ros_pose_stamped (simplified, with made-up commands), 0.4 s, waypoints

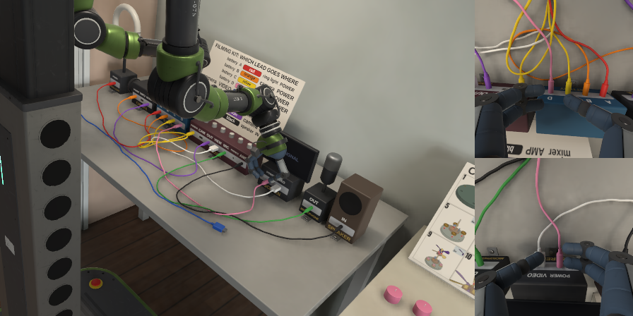R 434 -280 60, -2 -5 -100, -7 100 -5, 25, tips 0 -22 129, 12 20 130, -12 20 130. L 451 140 91, -2 -4 -100, 4 100 -4, 25, tips 0 22 129, 12 -21 131, -12 -20 131. Base. Camera -494 -842 742, 70 51 -50, 66 -73 18
right_pose: {position: {x: 0.4340, y: -0.2805, z: 0.0595}, orientation: {x: 0.033, y: -0.999, z: 0.026, w: 0.010}}
right_gripper: {position: 0.0251}
right_thumb: {thumb_x: 0.0000, thumb_y: -0.0220, thumb_z: 0.1295}
right_index: {index_x: 0.0115, index_y: 0.0199, index_z: 0.1302}
right_middle: {middle_x: -0.0115, middle_y: 0.0204, middle_z: 0.1304}
left_pose: {position: {x: 0.4506, y: 0.1400, z: 0.0912}, orientation: {x: -0.020, y: -1.000, z: 0.020, w: 0.011}}
left_gripper: {position: 0.0253}
left_thumb: {thumb_x: 0.0000, thumb_y: 0.0220, thumb_z: 0.1293}
left_index: {index_x: 0.0115, index_y: -0.0205, index_z: 0.1306}
left_middle: {middle_x: -0.0115, middle_y: -0.0203, middle_z: 0.1306}
base: {forward: 0.0000, left: 0.0000, turn_left: 0.000}

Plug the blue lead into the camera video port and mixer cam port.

right_pose: {position: {x: 0.3819, y: -0.3008, z: 0.0656}, orientation: {x: -0.121, y: -0.993, z: 0.018, w: 0.005}}
right_gripper: {position: 0.0256}
right_thumb: {thumb_x: 0.0000, thumb_y: -0.0222, thumb_z: 0.1294}
right_index: {index_x: 0.0115, index_y: 0.0207, index_z: 0.1301}
right_middle: {middle_x: -0.0115, middle_y: 0.0212, middle_z: 0.1303}
left_pose: {position: {x: 0.4135, y: 0.2120, z: 0.1183}, orientation: {x: 0.136, y: -0.991, z: 0.018, w: 0.010}}
left_thumb: {thumb_x: 0.0000, thumb_y: 0.0222, thumb_z: 0.1291}
left_index: {index_x: 0.0115, index_y: -0.0211, index_z: 0.1304}
left_middle: {middle_x: -0.0115, middle_y: -0.0205, middle_z: 0.1303}
base: {forward: 0.0003, left: 0.0000, turn_left: 0.000}
